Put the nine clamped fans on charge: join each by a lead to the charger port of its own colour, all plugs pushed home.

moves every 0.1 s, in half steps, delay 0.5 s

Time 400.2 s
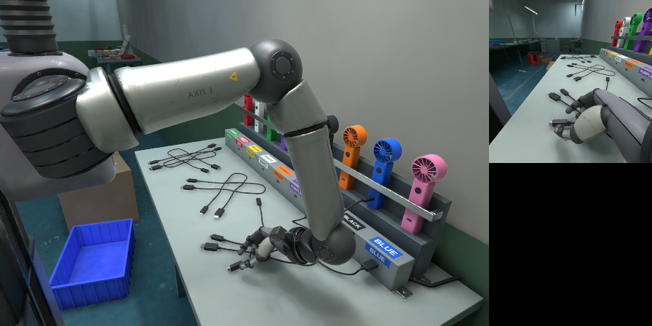C525 R498610367426567491488500599015t513520605i513559606m505537562r492534555e508516362

R504496488
R506494489
R503492492
R504490498
R516488509
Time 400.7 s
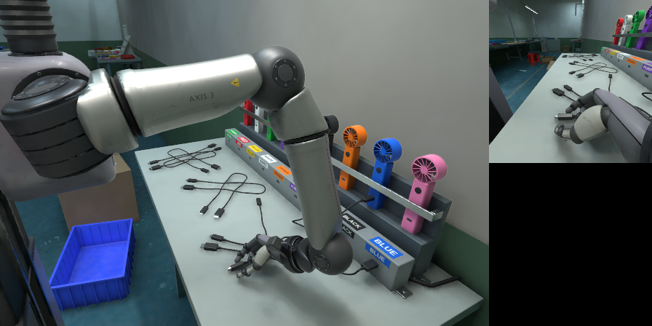C525 R498612364426567491488500599015t513520605i513559606m505537562r492534555e509518361

R527486520
R532488524
R528490523
R516494515500502500500
hold
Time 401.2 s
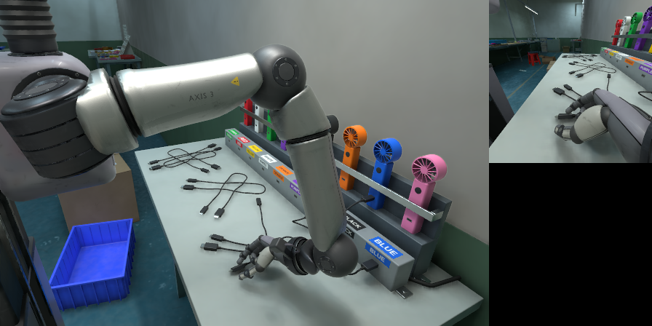C525 R499610363426567491488500599015t513520605i513559606m505537562r492534555e509517361

hold
hold
hold
hold
R497498500
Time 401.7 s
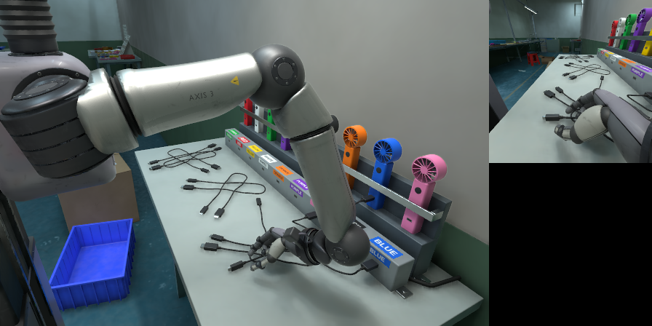C525 R505609367426567492489500599015t513520605i513559606m505537562r492534555e509517361

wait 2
R486498505t500504499i500495499
R477500508500502500500t501513497i502486497m500500499r500500499
R472504511t500506499i500494499m500500501r500500501e498494503
R474510511500504500500t501514496i502487496m500500499r500500498e499498502
R481516508t500494501i499506501m500500501r500500501e502506497
R489518504
R494516501t499491502
R497512500t499496501i499504501
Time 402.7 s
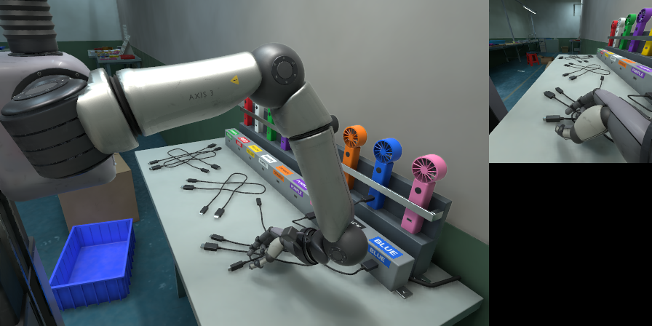C525 R502609367426567492489500599004t513527603i514551604m505537561r492534555e508517362

hold
hold
hold
R499502502498496499500
R499504504498494499500t501505499i501496499m500500499r500500499
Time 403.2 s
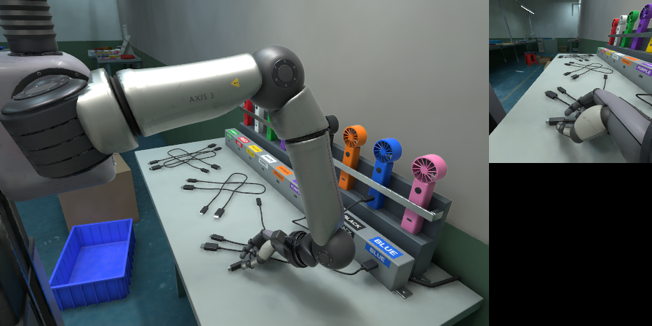C525 R500612369426567493491500600009t513524604i513555605m505537562r492534556e509519361

R499504504t500503500i500497500m500499500r499500500
R499502504500496500500t500504500i500496500r499500500
Rr500500501
Rt499503500i500496500
Rt499504500i500496500r501500500
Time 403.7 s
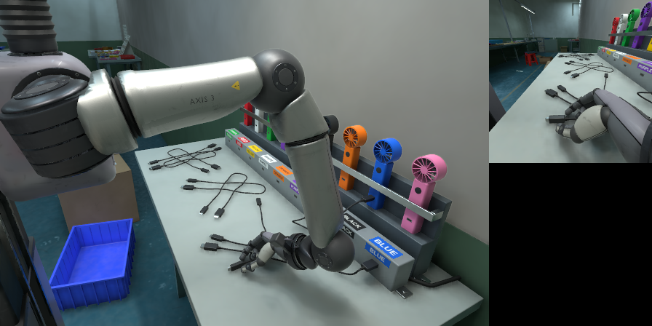C525 R500613369426567492489500599010t513524604i513555605m505537562r492534556e509519362

Ri500496500
Rt499504500i500495500
Rt499502500i500499500
Rt500508498i501492498m500500499r500500499
Rt501515495i503485494m500500497r500500498
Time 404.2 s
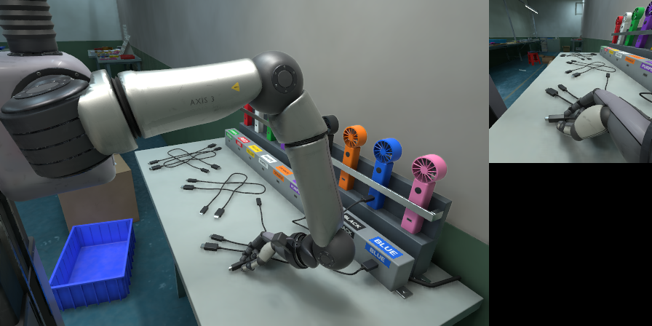C525 R500613369426567491488500599003t513528604i513550605m505536562r492534556e509520362

Rt501519493i503481492r500500497
Rt500513496i502487495m500500497
Rt500508498i500492497m500500497r500500498
R497500500t500509497i498491496r500500498
Rt500511496i501489496m500500497r500500498
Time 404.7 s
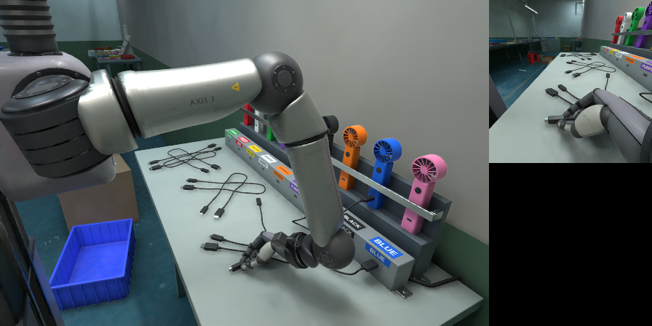C525 R500613369426567491488500599000t514530605i514547606m505536561r492533554e509520363

Rt500513495i501487495r500500498
Rt500514495i502485495m500500497r500500498
Rt501515494i503483493r500500498
R497498500t501517493i504482492r500501498
Rt501518493m500501499
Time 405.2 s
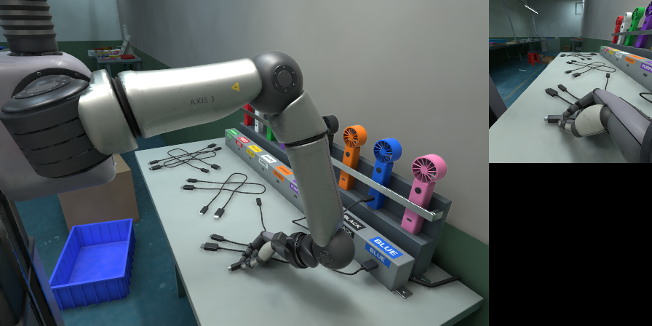C525 R500614369426567491487500599000t514531605i514547605m505536557r492533551e509520363

Rt500516494i502484493m500501499
Rt500511496i502489496m500501499r500501499
Rt500508497i502491497
Ri500491497
Rr500501500
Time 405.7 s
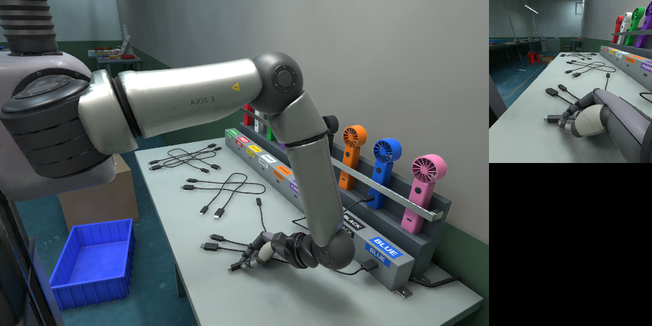C525 R500613369426567491488500599000t514531604i513546605m505537554r492534548e508520363

hold
R501496498500506500500
R504492498500518500500
R509484494500536500500
R513478492502554501500
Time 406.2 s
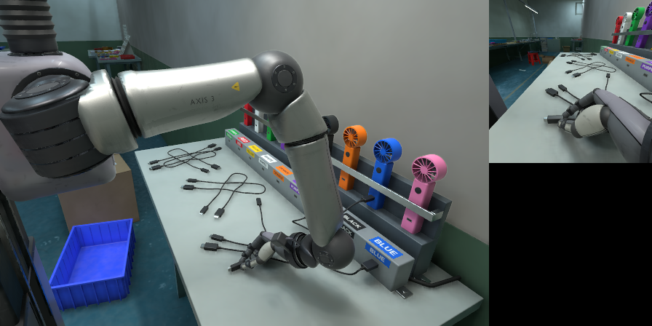C525 R500613369426567491488500599000t513530604i514547606m505537553r492535547e508520363

R516472489500568500500
R517470488500574500500
R516468489498576499500
R517470490495576496500
R517470490492574497500
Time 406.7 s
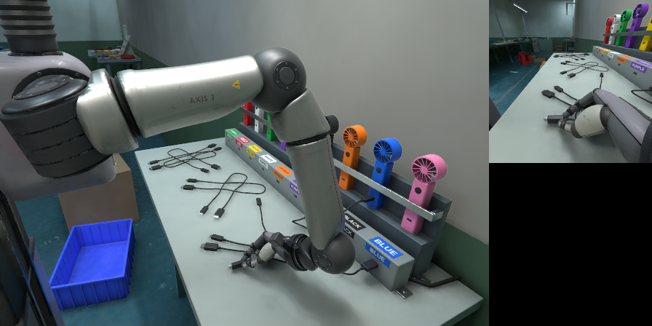C525 R501611369426567503504500600000t513530604i514547606m505537553r492536548e510517358

R519472492490574497500
R519472492488574499500
R519474494486574499500
R519476494482572501500
R521478496479572504500
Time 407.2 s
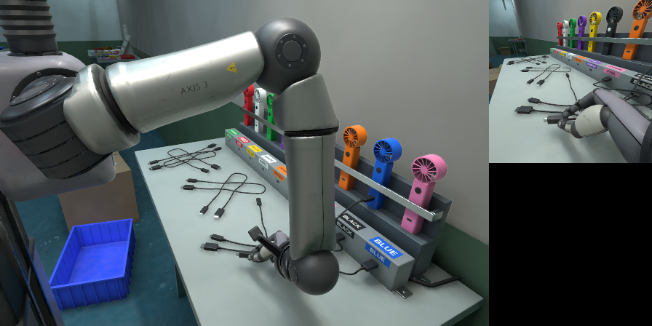C525 R506605367439568540556501583000t513530604i514547606m505537553r492536548e510507347

R521480496478570509500
R524482495478570513500
R525484496477570518500
R525486496478568523500
R530486497478568529500
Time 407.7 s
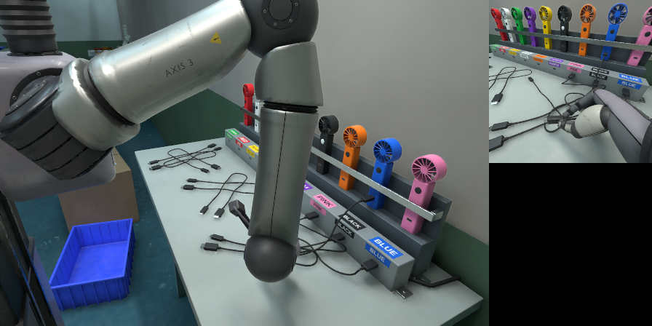C525 R511601367466574558590508542000t513530604i514547606m505537553r492536548e506496342

R536484495482566534500
R549482495485564536500
R563478493490562540500
R572476491496562542500
R574476488499562544500
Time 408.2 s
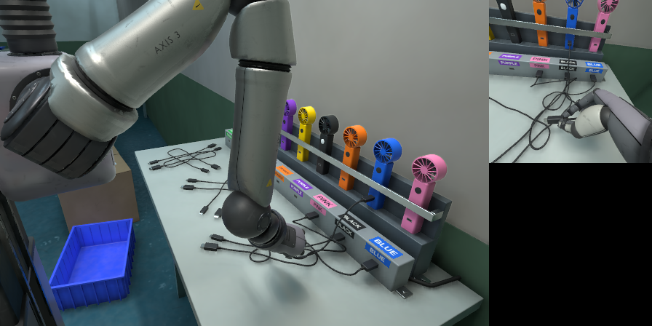C525 R517598365485580557597525491000t513530604i514547606m505537553r492536548e498485348

R572478487505560546500t501511497i502489496
R571478486511558546500t501513496i502487495
R567480488516558545500t501514495i502486494
R565482487520556543500t501516494i501484493
R562482487524556541500t502517493i502483492
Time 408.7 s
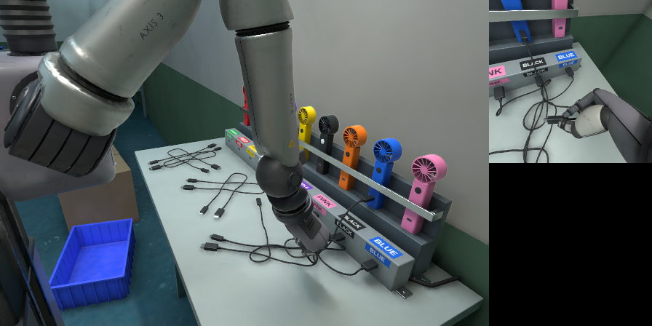C525 R530594364487580559571548449000t513530604i514547606m505537553r492536548e493479341

R564482488528556539500t502518493i503482492r500500499
R567482491532556537500
R569486495537556533500
R570490500540558530500
R570492507542558527500
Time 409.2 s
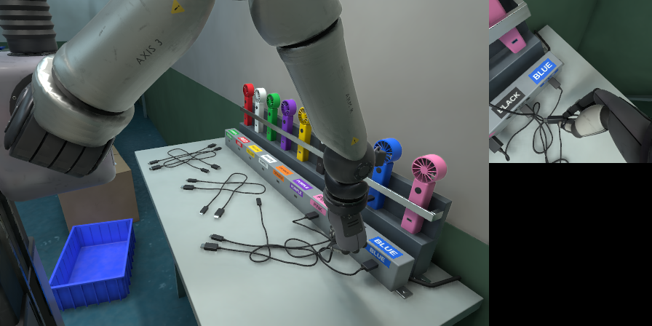C525 R545589361491569572526572435000t513531604i513546606m505537553r492536548e498485325

R562496514539554522500
R552500517535548517500
R540502517529538512500
R528502516524528508500
R517500510516518505500t501515495i502485494
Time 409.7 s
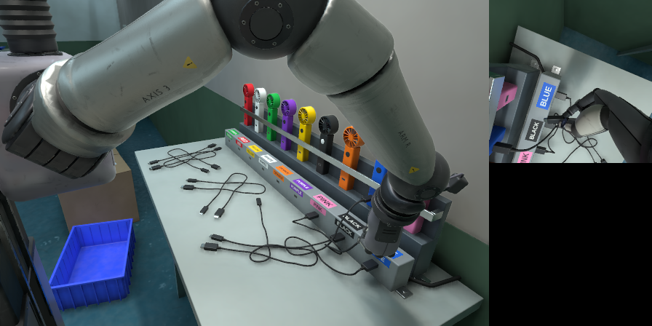C525 R561586361510547588483588455000t513531604i514546606m505537553r492536547e503497316

R508500506509510502500t501510497i501490496
Rt501508497i502491497
hold
Rr500500501
hold
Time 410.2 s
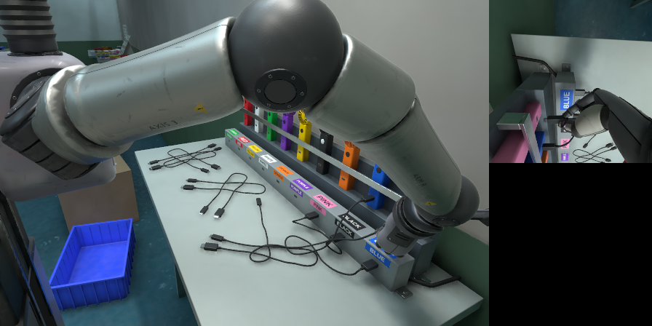C525 R570586364531530591465592482000t513531604i513546606m505537553r492536547e506506313

hold
R500498503501496506500
R502498504500492510500
R504498505500492510500
R504498505
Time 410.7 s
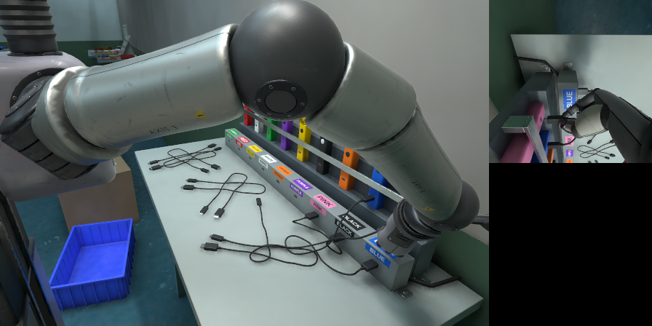C525 R571586365532528590465592484000t513531604i514547606m505537553r492536547e506506312

R505498504
R503498502
R503498502
R505498504
hold
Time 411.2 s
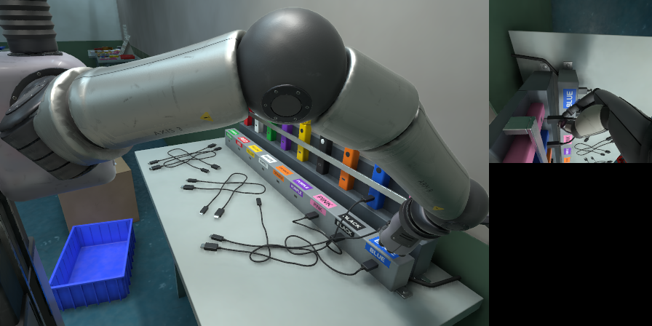C525 R572586365527530592461590482000t513531604i514547606m505537553r492536548e508508315

R502498504t501510497i501490496
Rt501511497i501488496
Rt502513496i502486495
Rt502514495i503484494r500500499
Rt502515494i503482492
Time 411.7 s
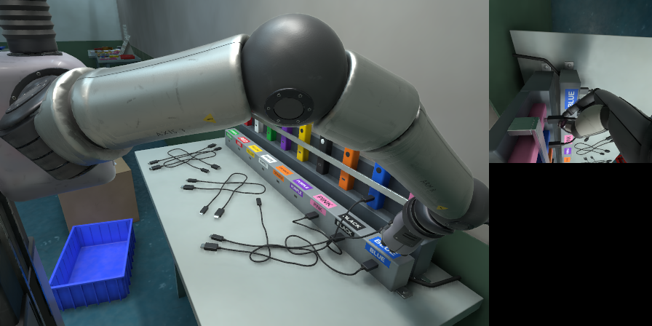C525 R573586365527530592461590482000t513531604i514547606m505537553r492536548e508509316

R500498503500500500500t502517493i501480491
Rt502514495i498483493
Rt503509497i501489496
Ri501489496
Rt502508498i499490496
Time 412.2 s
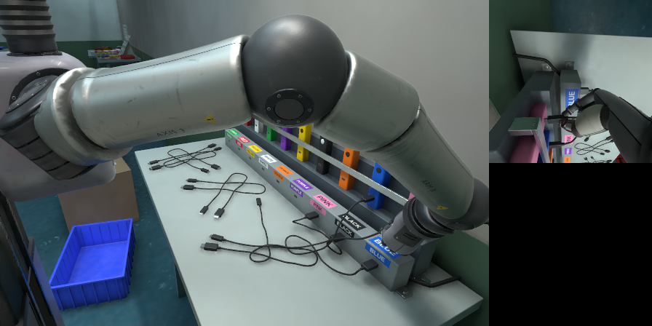C525 R573586365527530592461590482000t512533604i518547606m505537553r492536547e508509316

R500498503503500502500
R500498503511500506500r500500501
R503496502517500508500t503511497i502489496
R506496502518500509500t503512496i502487495
R508496503515500506500t504514495i503485494
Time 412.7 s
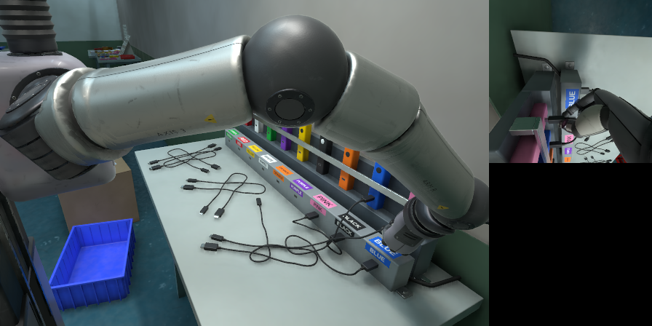C525 R573586366527530592461590482000t511532604i514547606m505537553r492536547e508509316

R505496504509500504500t504515494i503483493r500500499
Rt504516494i503481492
Rt505516494i503480492
Ri502480491
hold
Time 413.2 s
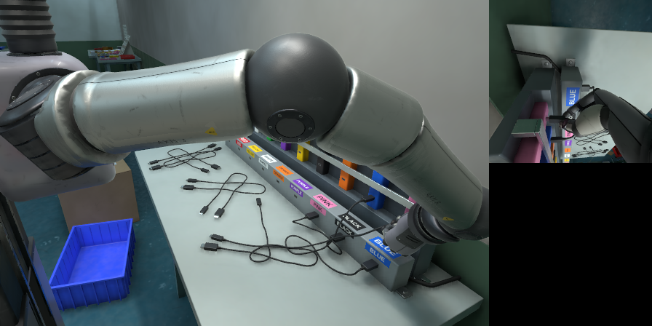C525 R573586366526522594456589491000t510532604i513548606m505537553r492536547e509513315

R502500504
hold
Rt505518493i502480491
R505498506t505519492i502479490
R507498508497500498500
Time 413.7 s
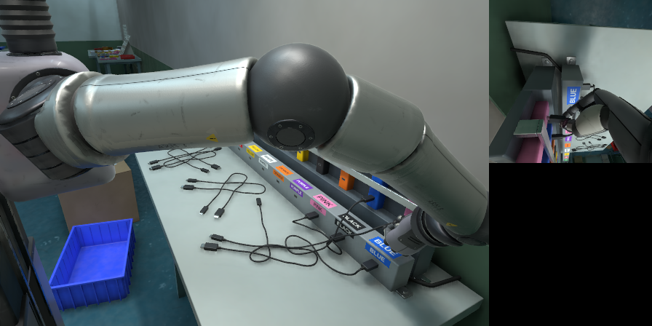C525 R573585366525521595455589493000t510533604i515547606m505537553r492536547e509514315

R510498507495500496500
R511498508
R511498508497502498500
hold
hold
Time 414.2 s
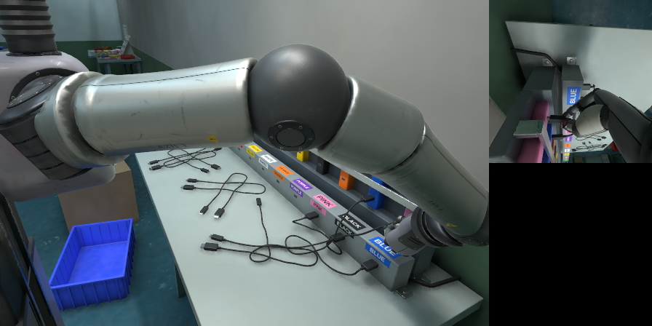C525 R574585366525521594455589492000t509533604i513547606m505537553r492536547e510514315

R506498509498500499500
Rt508518493
hold
R506500509500506497500
R504500508499514494500e493492482
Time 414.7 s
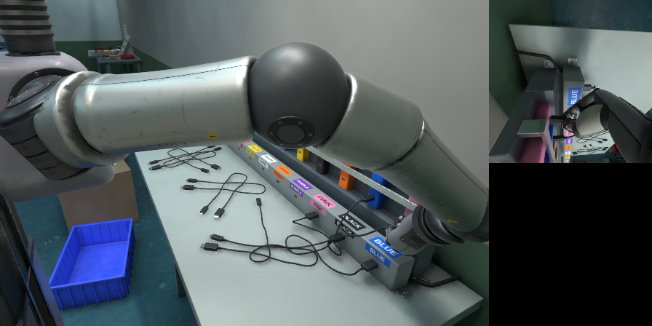C525 R574585366526523594456589491000t508534604i513548606m505537553r492536547e510514316

R503500510500524490500
R503500510501532488500
R502502511501538486500
R503502512498540486500t506518492i504478490
R503502512498542486500
R504500511498542486500
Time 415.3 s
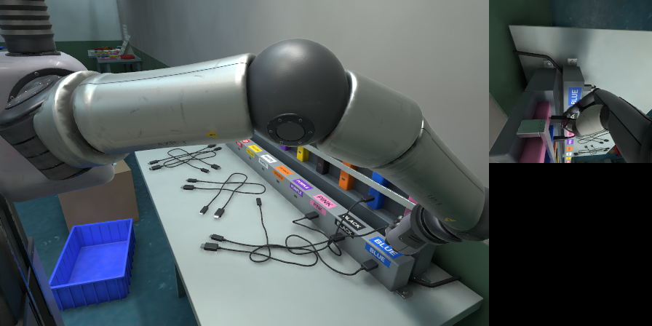C525 R574586366530523593457590492000t508534604i513548606m505537553r492536547e508512314

R503500510498540486500
R503498510497536488500
R504498508496528489500
hold
R507498508498508496500
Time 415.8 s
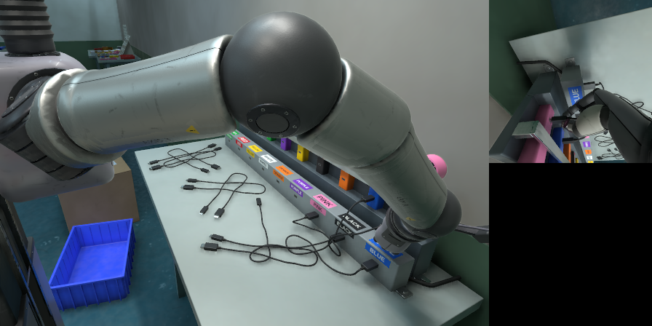C525 R574586366555519581465594502000t508535603i514548606m505537553r492536546e504508307

R508498506
hold
hold
R509496504t507519491i504474487
R512494504t507520491i504473487
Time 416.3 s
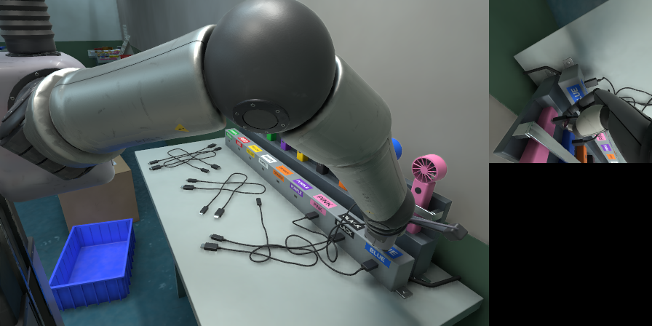C525 R574586366571516568472596507000t508535603i514548606m505537553r492536546e503506305

hold
R514494505
R515494506
hold
R515494506
hold
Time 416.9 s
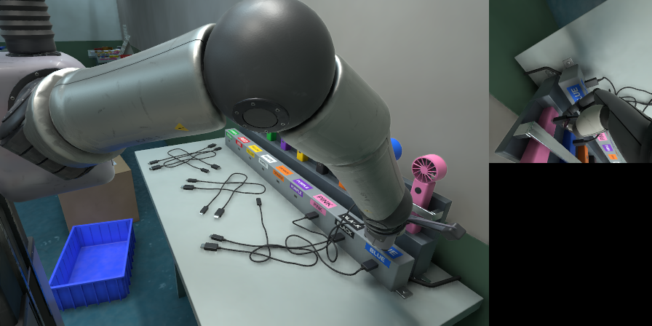C525 R574586366572516568472596507000t507536602i514549606m505537553r492536546e503506305

hold
R511496508496506492500
R508498509492510484500t508516493i504474488
R506500509490514480500t508515494i504475489
R506500509488514479500i504476489
R507498508491510486500t507514495i504477490
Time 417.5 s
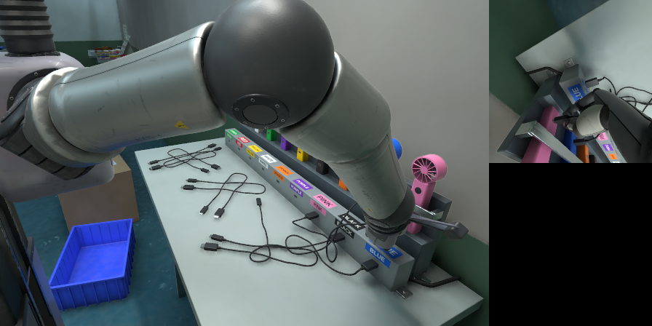C525 R574586366571516568472596506000t507537602i514549607m505537553r492536546e503506306

R507498508494506491500
hold
hold
Rt506515494i504478491
hold
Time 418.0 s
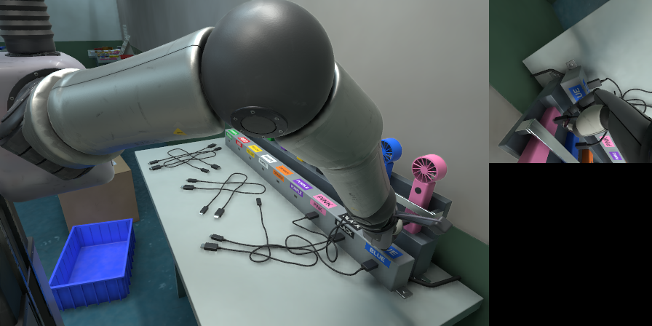C525 R574586366578513562482598502000t508536603i513549607m505537553r492536546e503507304

R508496506498504496500t506513495i503480492
R507498508493508490500t506512496i503481493
R504500508489510484500t506511497
R502500507487512480500t504510497i497482493
R500502507488510483500i495487494
R497500508
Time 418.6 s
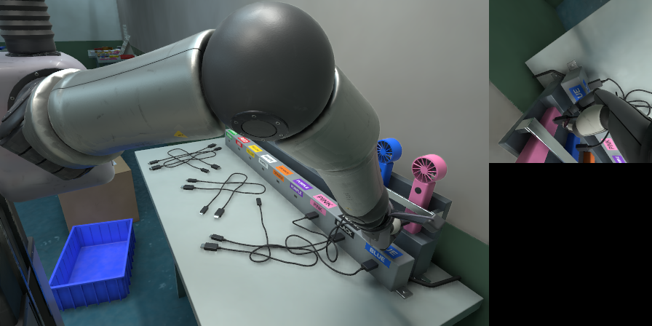C525 R574586366578512561484599502000t508535603i513549607m505537553r492536546e503507304

Rt506506498i501494498
Ri501495498
hold
hold
R502496501
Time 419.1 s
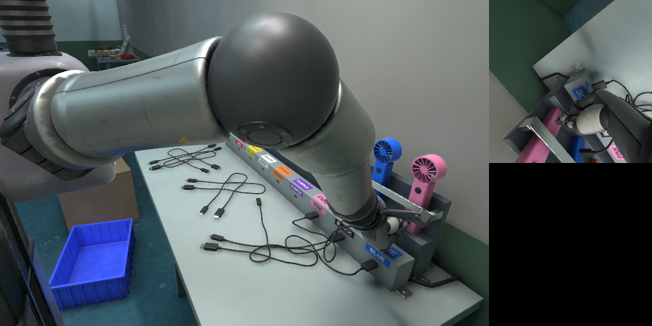C525 R574586367584508554494600496000t507539602i515538603m505538553r492536546e504509305

R502494501
R502490497
R502486494
R500478490
R496474485
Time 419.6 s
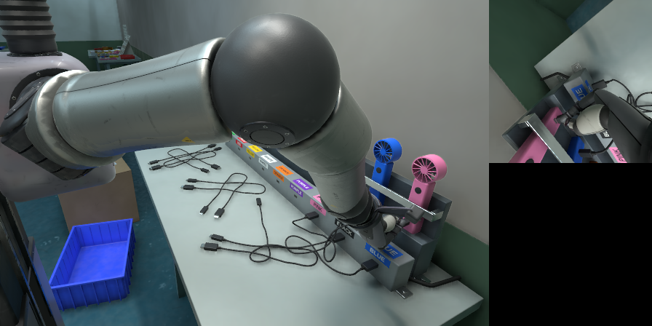C525 R574586367584507554495600495000t507539602i515537603m505538553r492536546e504509305

R486468479t506500500i500501500m500500502r500499502
R475468476t505490502i498511502m500499506r500499504
R478476483t505483502i497518502m500500507r500498508
R484486491t505484502i497517501m500500505
Rm500500504
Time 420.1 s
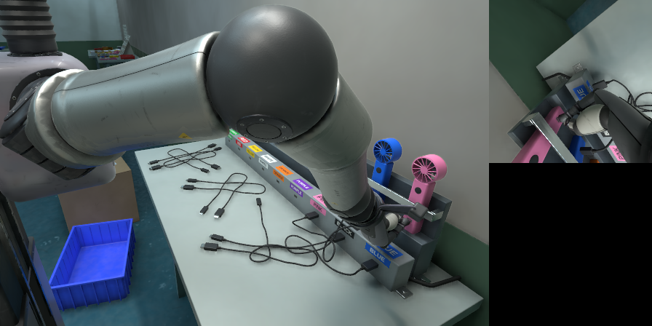C525 R574584366584507554495600495000t507539602i515538603m505538553r492536546e502506304

Ri500505500r500500502
hold
R499498502m500500501
hold
hold
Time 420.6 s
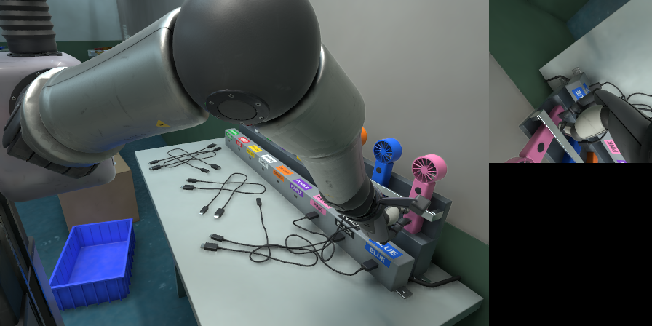C525 R571579362584507554495600495009t512524604i513554605m505537560r492534554e498503300

R500496503
hold
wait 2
R494498501494506491500e503502502
R489496502487512480500
R480492500475518466500
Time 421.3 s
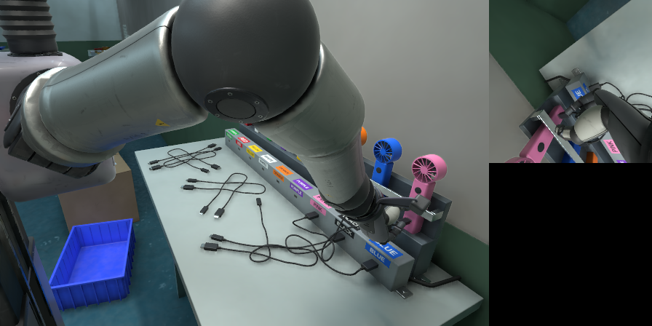C525 R571579362584507554495600494013t512521604i513557605m505537562r492534555e498503300

R473490500466522459500
R468486499455522456500
R467484500448518456500
R468482499441514463500
R468480499437510470500
R470478497432504481500
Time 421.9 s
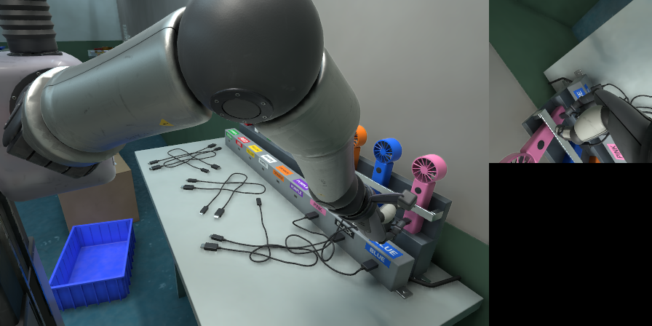C525 R570578362588501548506599486013t512521604i513557605m505537562r492534555e500503303

R471478495428502489500
R473478500429498494500
R476482505428498499500e493466585
R488494513429500501500e496478595
R503506520429502504500
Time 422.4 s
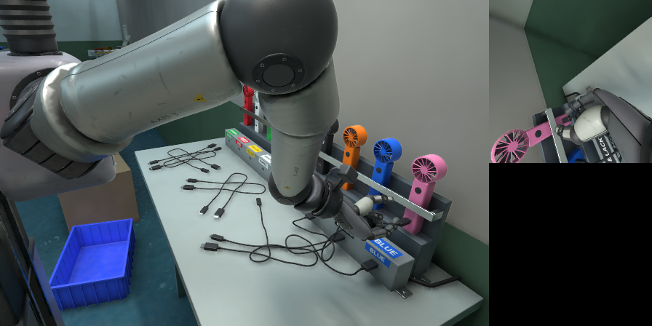C525 R564574361592494539528580448013t512521604i513557605m505537562r492534555e505499319

R522518524435504516500
R538522523443506532500
R544520518452506547500
R544514515457506553500
R536508512463502549500
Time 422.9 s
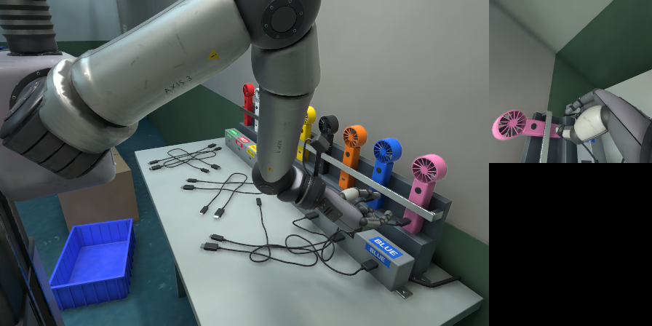C525 R559572361591512539531543415013t512521604i513557605m505537562r492534555e505493337

R527506510466500542500
R518504509471498531500
R512502507479498522500
hold
R502498501494500505500
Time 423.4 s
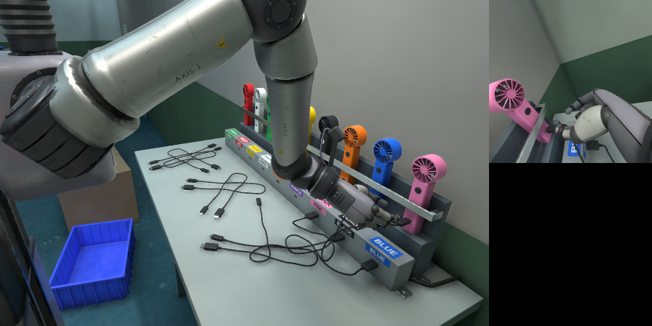C525 R567578365584548524520513403013t512521604i513557605m505537562r492534555e503492346

R499498502
hold
hold
hold
R500502503500506500500t500503500i500498500
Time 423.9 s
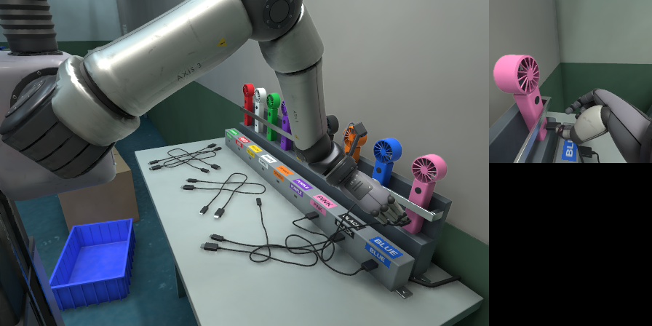C525 R570579366573567515520501402013t512521604i513557605m505537562r492534555e503493349

R504508505500512500500t501508499i501494499m500500498r500500499
R504516508500518500500t500501500i499500500m500499500r499500500
R504522511500520500500t500498500i499501500m500500501
R504522508500516500500m500500501r500500501
R501520506500510500500
